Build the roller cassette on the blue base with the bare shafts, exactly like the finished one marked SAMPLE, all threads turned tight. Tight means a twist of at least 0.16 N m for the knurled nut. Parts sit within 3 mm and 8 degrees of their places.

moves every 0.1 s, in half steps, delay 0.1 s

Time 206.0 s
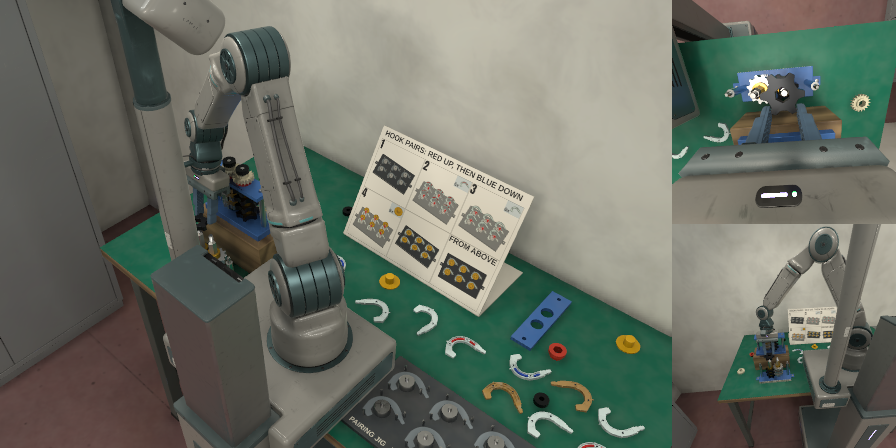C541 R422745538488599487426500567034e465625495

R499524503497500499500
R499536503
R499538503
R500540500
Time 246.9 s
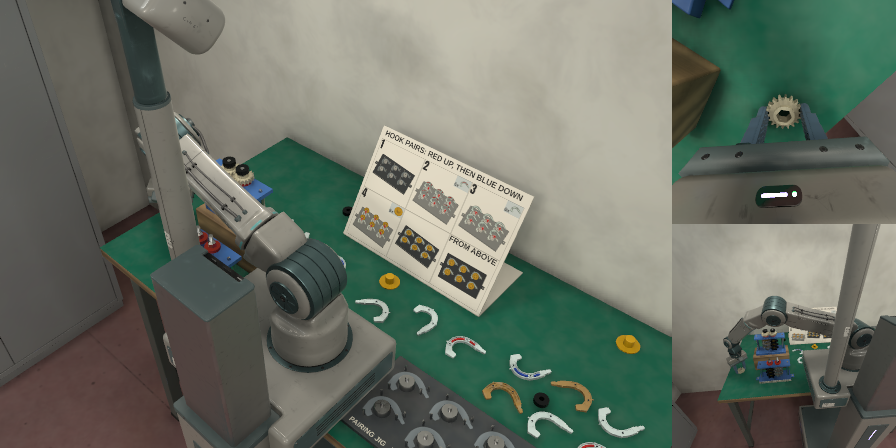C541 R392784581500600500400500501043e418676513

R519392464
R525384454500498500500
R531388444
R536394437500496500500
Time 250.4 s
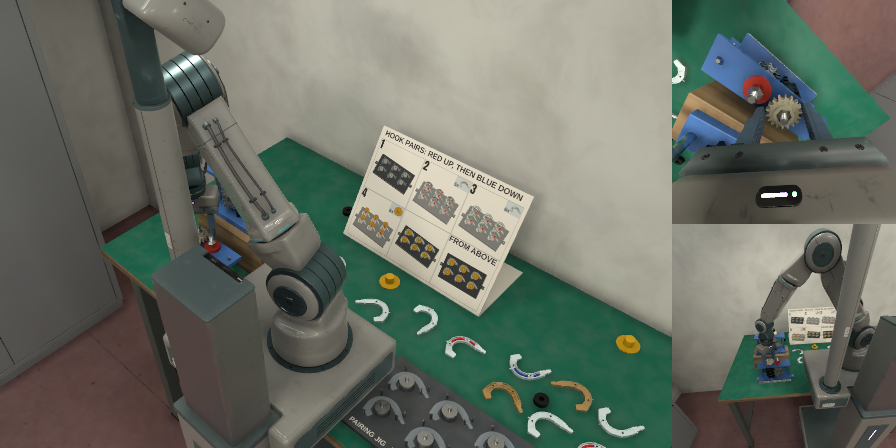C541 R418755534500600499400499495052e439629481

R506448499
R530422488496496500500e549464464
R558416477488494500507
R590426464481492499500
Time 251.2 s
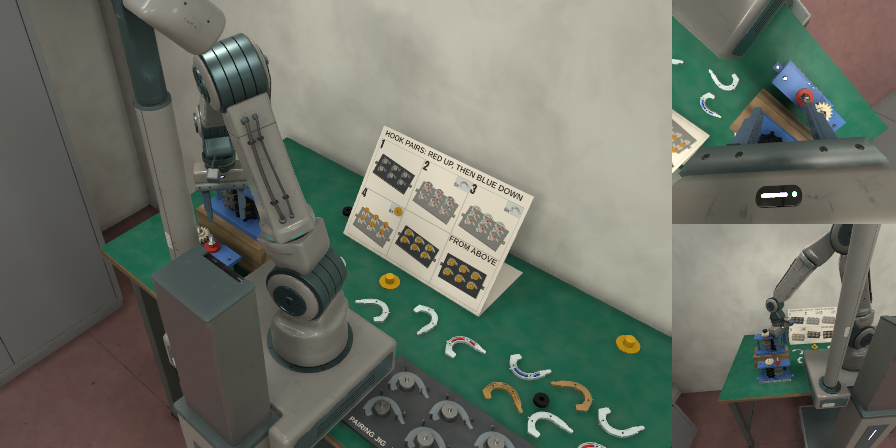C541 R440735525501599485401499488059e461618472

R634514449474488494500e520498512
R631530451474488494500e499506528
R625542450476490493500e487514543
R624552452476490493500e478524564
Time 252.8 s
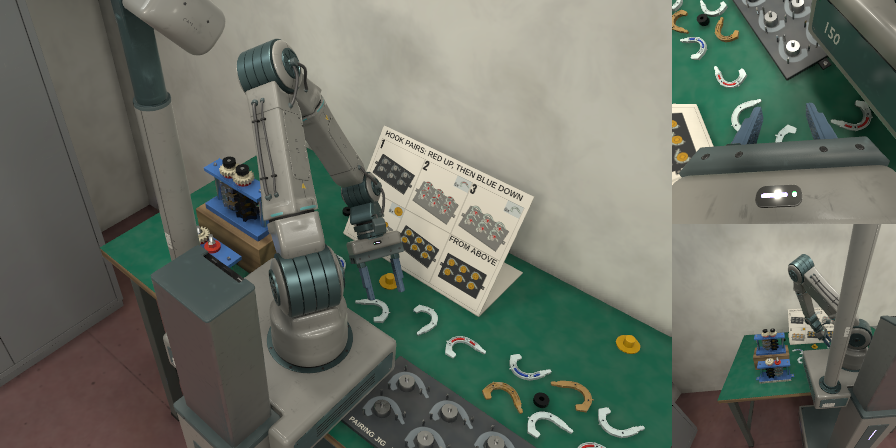C541 R525763493523574437407499464059e468643521

hold
hold
B497500500
B487500500
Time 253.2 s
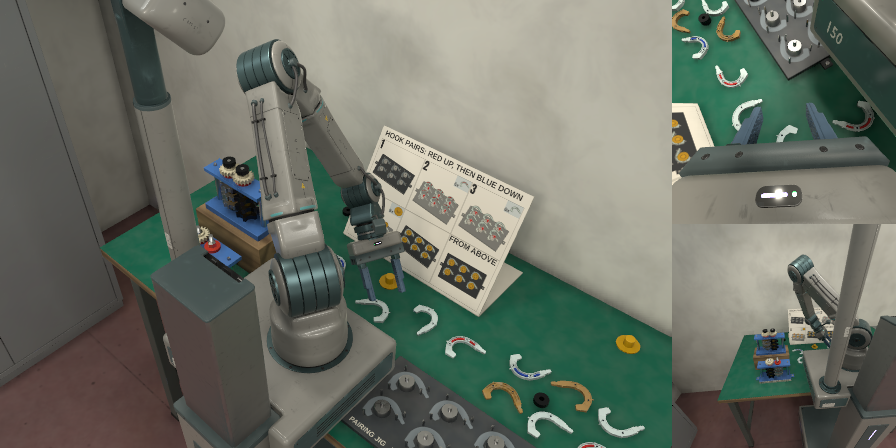C541 R525764493524574438407500464059e467644521

B473500500
R498498496 B458500501
B446500503
B438500503
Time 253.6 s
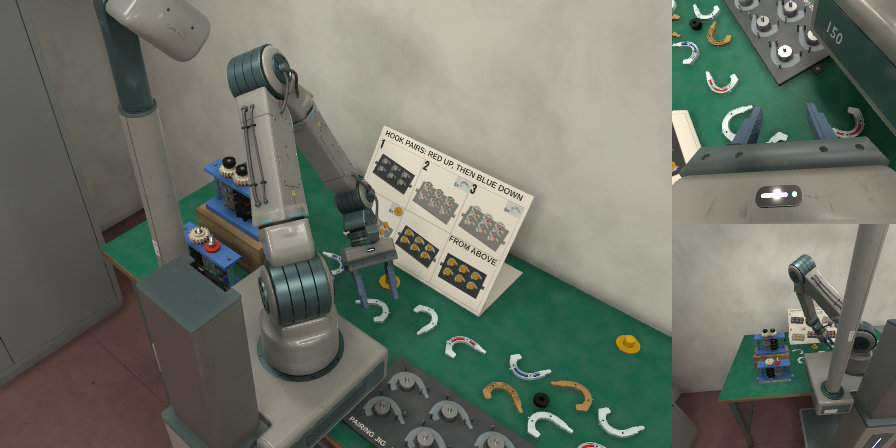C541 R517764484524574437407500464059e458643510

B434500503
B434499502
B437499502
B444500500
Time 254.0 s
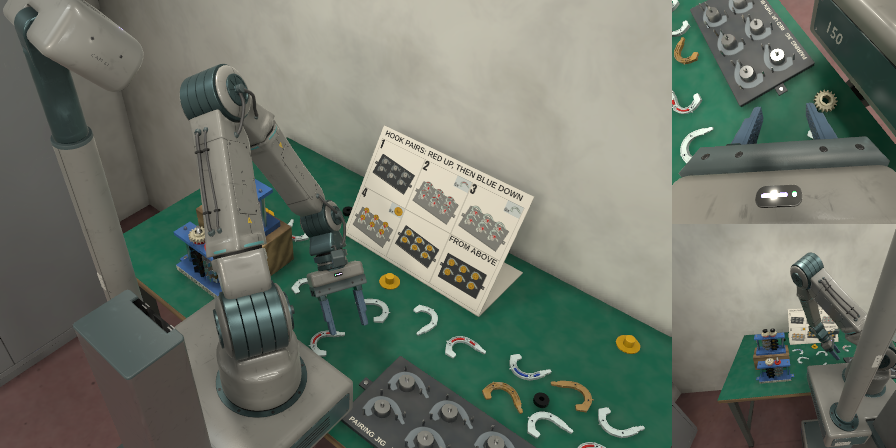C541 R499763465524574438407500464059e439643491

B454500498
B467500499
B482500501
hold
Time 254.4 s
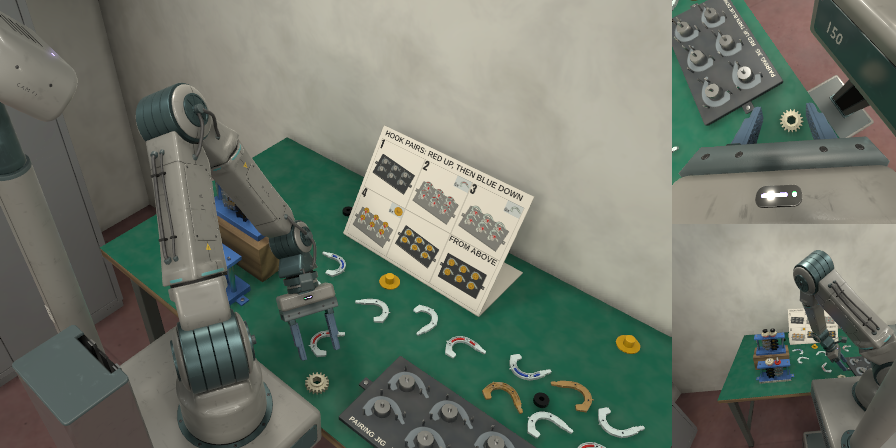C541 R487763452525574438407500464059e429643480

hold
hold
hold
hold
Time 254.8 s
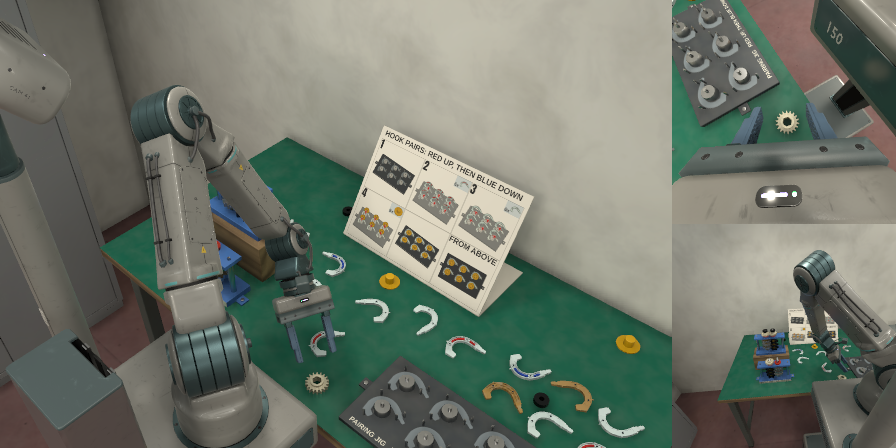C541 R487763453525574438407500463059e429643480

hold
R500514500 B500500500
R499532498
R501548497
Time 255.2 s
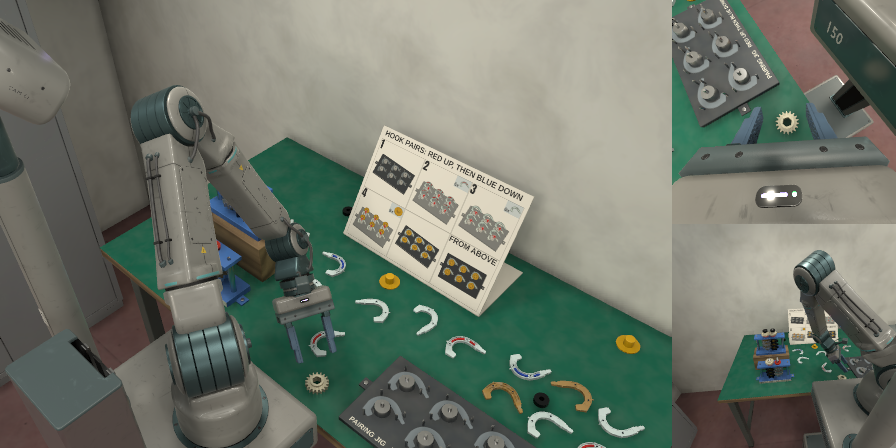C541 R487764452524574438407500464059e430644481

R499552498
R499544498
R500532500
R500518500
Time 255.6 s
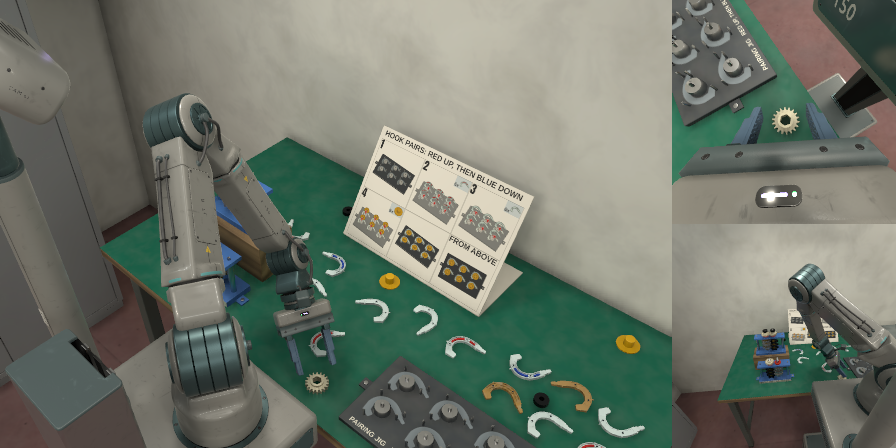C541 R487774452525574437407500464059e431652488

hold
hold
hold
R502520499
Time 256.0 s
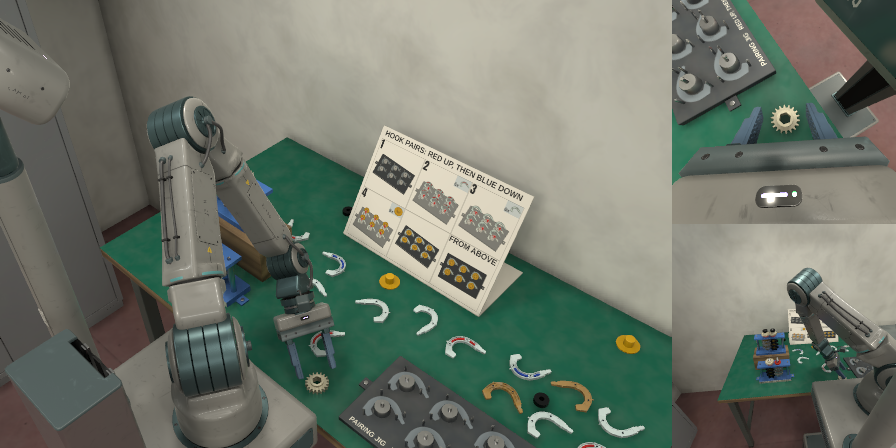C541 R487776452524574438407500464059e432654489

R502540499
R499550498
R500542500
R500524500
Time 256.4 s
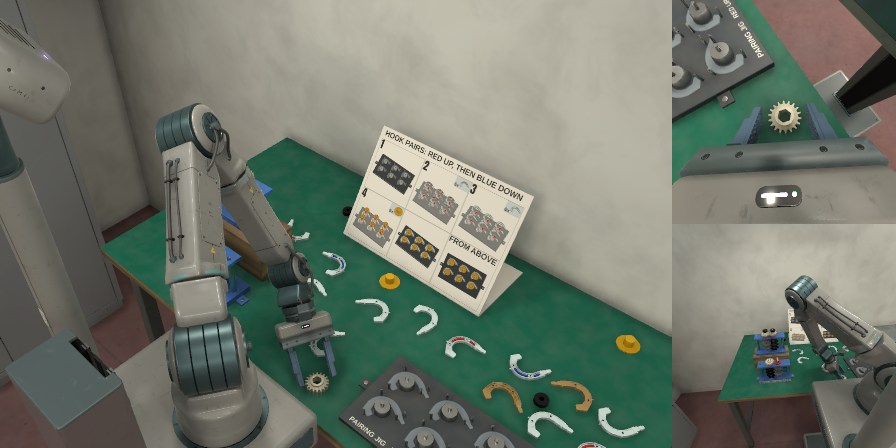C541 R487784452525574437407500463059e434662494

hold
hold
R499500498500500500460
R500500500500500500460
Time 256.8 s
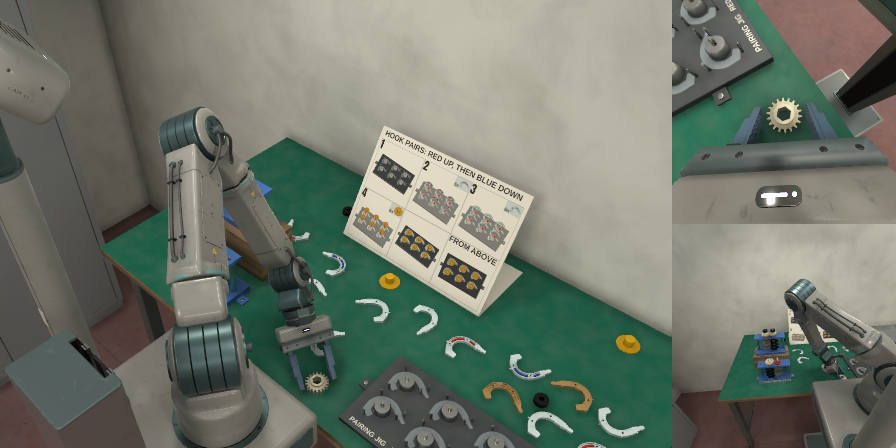C541 R487785452524574438407500463059e434663495

R500502500500500500460
R500500500500500500490
R500500500500500500490
R500500500500500500490
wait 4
R498478501
R493454508e480458472
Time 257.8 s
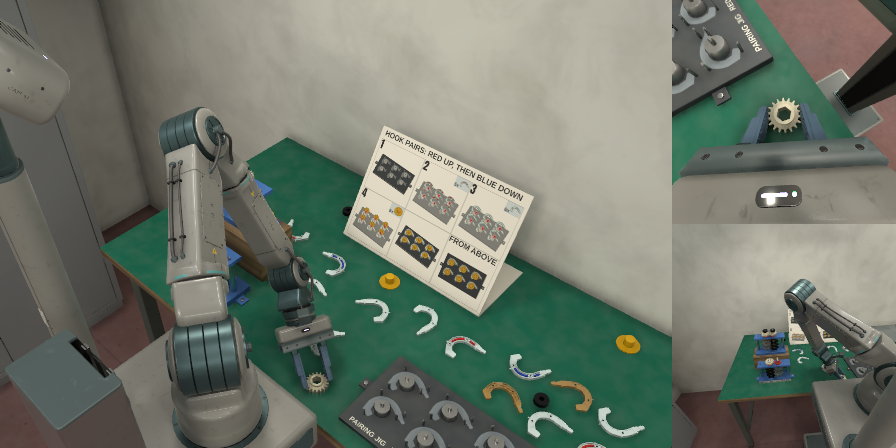C541 R487784452525574438407500463043e434662494

R471438534500498500500e460442456
R448436563500496500500e442442448
R431438586500492500500e435448444
R425442591500492500500e442458448
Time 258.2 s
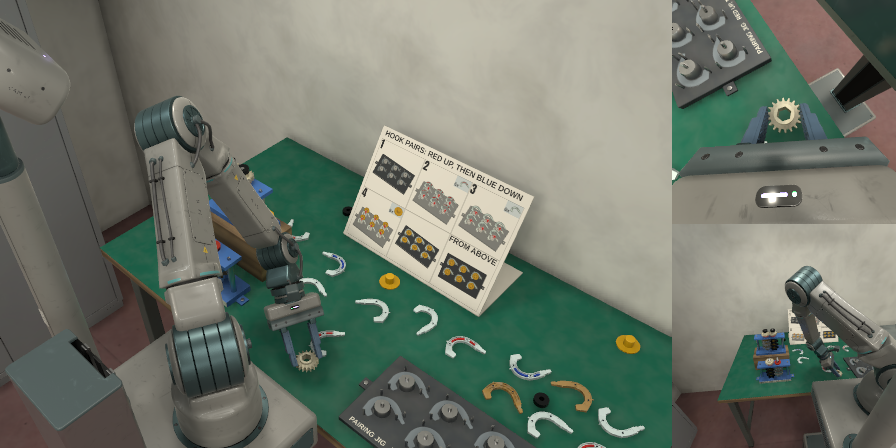C541 R478772463526575439408500461043e424650484

R421446593498492501500e453468455
R420446596498494501500e461476462
R420446596498492501500e468484470
R420446596500492500500e470490475
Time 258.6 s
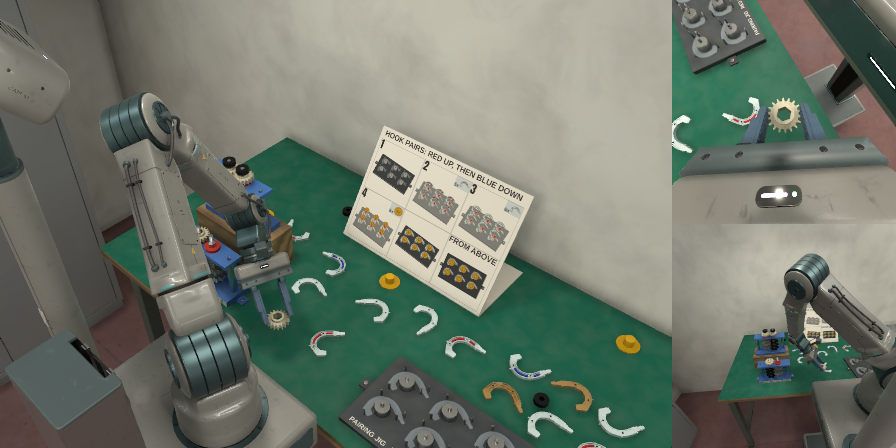C541 R465762479529574440410500457043e417645478

R420446596500492500500e474496482
R420446596500492500500e476504490
R420446596500492500500e478510498
R420446596500492500500e481516506
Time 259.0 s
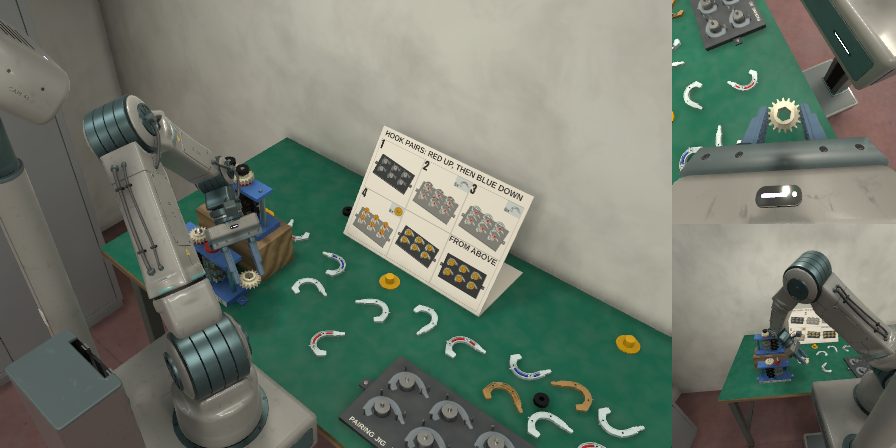C541 R447750501533574442413500451043e411645474

R420446596500494500500e482524512
R422448595498494501500e481532520
R429464587498494501500
R440484574500494500500
